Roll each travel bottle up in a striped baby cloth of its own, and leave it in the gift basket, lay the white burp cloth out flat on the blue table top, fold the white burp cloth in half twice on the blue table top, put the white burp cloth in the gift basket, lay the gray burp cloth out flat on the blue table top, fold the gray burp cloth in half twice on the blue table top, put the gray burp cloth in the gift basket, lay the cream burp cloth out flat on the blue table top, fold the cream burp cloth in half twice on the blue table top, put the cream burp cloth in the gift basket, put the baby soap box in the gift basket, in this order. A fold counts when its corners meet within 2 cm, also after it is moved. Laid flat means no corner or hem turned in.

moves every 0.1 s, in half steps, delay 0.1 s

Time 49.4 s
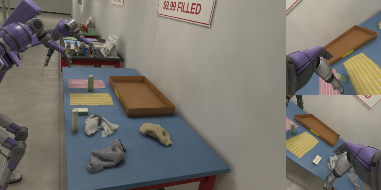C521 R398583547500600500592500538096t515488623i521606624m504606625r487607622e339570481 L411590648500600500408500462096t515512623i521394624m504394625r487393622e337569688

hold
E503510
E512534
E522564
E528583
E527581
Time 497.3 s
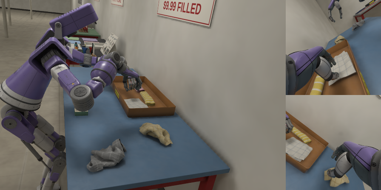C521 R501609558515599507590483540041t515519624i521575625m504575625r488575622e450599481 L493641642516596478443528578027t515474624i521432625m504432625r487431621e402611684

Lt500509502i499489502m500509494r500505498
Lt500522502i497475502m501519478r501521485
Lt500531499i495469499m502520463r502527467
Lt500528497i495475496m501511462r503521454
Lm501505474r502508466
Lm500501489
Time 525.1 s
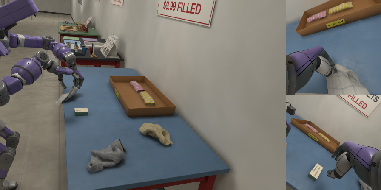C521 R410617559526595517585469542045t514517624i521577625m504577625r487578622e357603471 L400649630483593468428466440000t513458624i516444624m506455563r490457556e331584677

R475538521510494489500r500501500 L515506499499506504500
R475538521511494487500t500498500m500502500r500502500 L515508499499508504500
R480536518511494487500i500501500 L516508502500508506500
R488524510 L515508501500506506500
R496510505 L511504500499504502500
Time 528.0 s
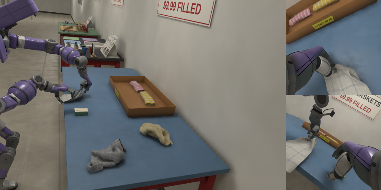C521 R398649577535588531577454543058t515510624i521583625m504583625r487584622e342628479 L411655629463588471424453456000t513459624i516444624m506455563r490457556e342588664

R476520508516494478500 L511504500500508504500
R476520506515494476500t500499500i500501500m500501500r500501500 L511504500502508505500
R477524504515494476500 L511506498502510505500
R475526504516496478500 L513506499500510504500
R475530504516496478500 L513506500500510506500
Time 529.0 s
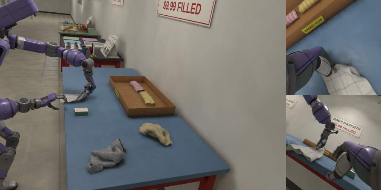C521 R388661580559560554552421532060t515509624i521584625m504584625r487585622e289645502 L416657629452585479422447466000t513459624i516444624m506455563r490457556e349590650

R492512499505500493500
R497504501 L502500501500502500500
hold
hold
hold
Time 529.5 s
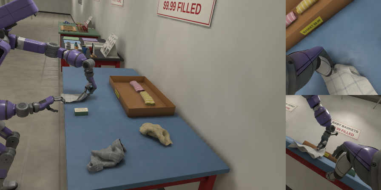C521 R387663580561556555548418530060t515509624i521584625m504584625r487585622e282646512 L417658629451585480422447468000t513459624i516444624m506455563r490457556e350590649

hold
Lt503485494
Lt503494497i501506497m500500502r500501503
Lt502507500i500496500m500501507r500503506
Lt502514501i499490501m500501509r500502507
Lt501515501i498489502r500501506
Lt500509501i499493501m500500505r500500504
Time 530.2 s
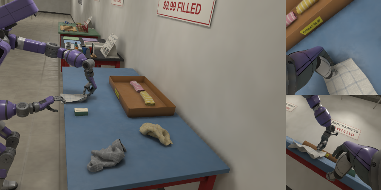C521 R387663580561556555548418530060t515509624i521584625m504584625r487585622e282646512 L417658629451585480422447468010t515471624i515435625m507456572r490460564e350590649

Lt500503500i500498500m500500502
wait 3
L502500501
L508500503502500494500
L513498505503500491500i500499500
L515496506504500489500
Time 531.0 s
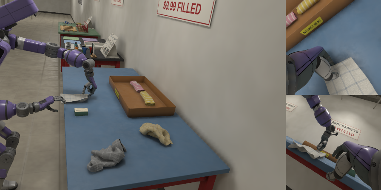C521 R387663580561556555548418530060t515509624i521584625m504584625r487585622e282646512 L419658629454587481420450467014t515473624i515433625m507456574r490460566e350590649

L515496506505500487500t500501500e498488510
L514496507507500488500
L512490507507500488500t500504500i500496500
L507476505506502483500t500504500
L502456505508504479500
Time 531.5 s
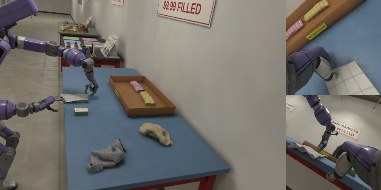C521 R387663580561556555548418530060t515509624i521584625m504584625r487585622e282646512 L422655631465593486414462465019t515477624i516430625m507456574r490460566e348586654

L495448507508504477500t500505500i499495500
L492452505508504477500i499496500
L479458509506504479500t500508500i500492500
L465466513503504480500t500503500i500498500
L460468515503506480500t500507500i500494500
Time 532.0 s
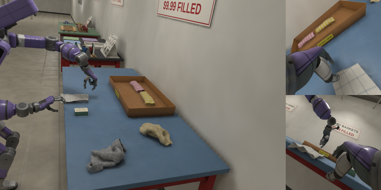C521 R387663580561556555548418530060t515509624i521584625m504584625r487585622e282646512 L419643633484599494407483467030t515484624i515422625m507456574r490460566e340580668

L461468513504506478500t500503500i500498500e452478555
L461468513504504478500t500507500i500492500
L464474512502504482500t500510500i500490500
L479484505502502490500i500491500
hold
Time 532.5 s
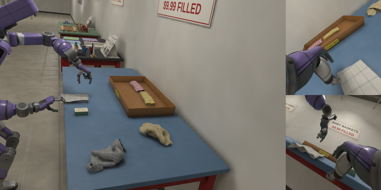C521 R387663580561556555548418530060t515509624i521584625m504584625r487585622e282646512 L411637637501600497405500470044t515494625i515412625m507456574r490460566e329576679

hold
L502500501
Lm500500501
Lt500502500i501497500m499500507r500500502
Lt500507500i503491500m498494525r500503517
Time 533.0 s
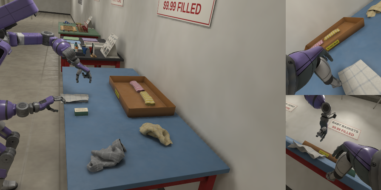C521 R387663580561556555548418530060t515509624i521584625m504584625r487585622e282646512 L411636637501600497405500470049t515497624i515409625m507456575r490460566e329576679

Lt500512499i505491500m498469544r498483545
Lt500512499i505491500m496446541r497451552
Li503493499m499448523r498437534
Lm502472505r499452509
Lm501487499r500480499
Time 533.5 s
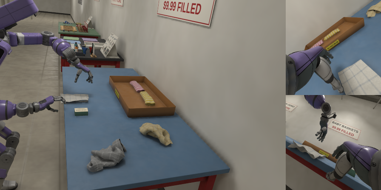C521 R387663580561556555548418530060t515509624i521584625m504584625r487585622e282646512 L411636637501600497405500470096t515511623i521395624m503402626r487408624e329576679

Lm501494499r500491499
hold
Re509498480
Re518496464
Re519496465
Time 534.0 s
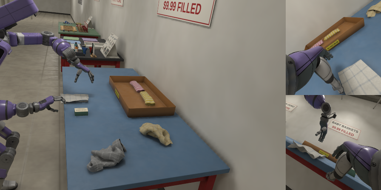C521 R387663580561556555548418530060t515509624i521584625m504584625r487585622e284646508 L411636637501600497405500470096t515512623i521394624m504394625r487393622e329576679

Re517498472
Re513498477
hold
Re511498483
hold
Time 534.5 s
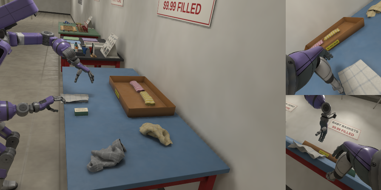C521 R387663580561556555548418530060t515509624i521584625m504584625r487585622e287645503 L411636637501600497405500470096t515512623i521394624m504394625r487393622e329576679

Re511498483
hold
hold
hold
L497502501t500498501i500503501m500503500r500503500
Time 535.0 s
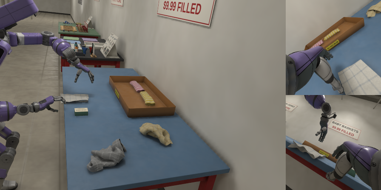C521 R387663580561556555548418530060t515509624i521584625m504584625r487585622e289645501 L411636637501600497405500470096t515512623i521394624m504394625r487393622e329576679

L490504503501502498500t501500500i500501500m500501500r500501500
L479506505500502494500t500498501i500502501m500502501r500502500
L465508508502502490500m500501500
L454512509502502488500t500496501i500504501m500503500
L443516511501504485500t500496501i500504501m500501500r500504499
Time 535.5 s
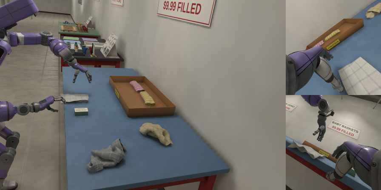C521 R387663580561556555548418530060t515509624i521584625m504584625r487585622e289645501 L403638638509600498404508472094t515508624i521399626m504398625r487396622e323578684

L434520512501504481500t500491502i500506501m500502500r500507499
L429522514502504477500t500496500i500504500m500505500r500502500e429522536
L429524512503506475500t500497499r500505500
L433524509503506475500i500502499m500505500r500506500
L435526508503506475500t500497500i500503500m500505500r500505500
